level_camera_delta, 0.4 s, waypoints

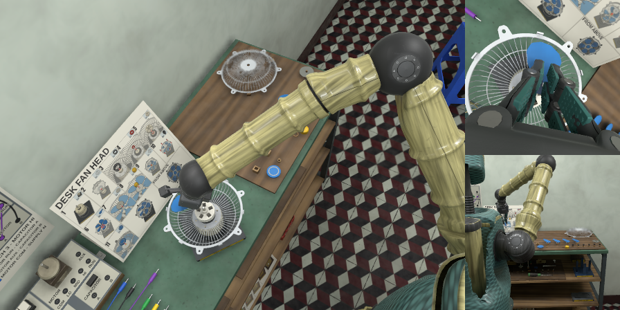R -232 1002 463, -29 94 20, 20 -14 97, 9. Base. Camera 1201, -9 85 52, 99 11 0

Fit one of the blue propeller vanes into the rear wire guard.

R497512497500500500491 B500500500
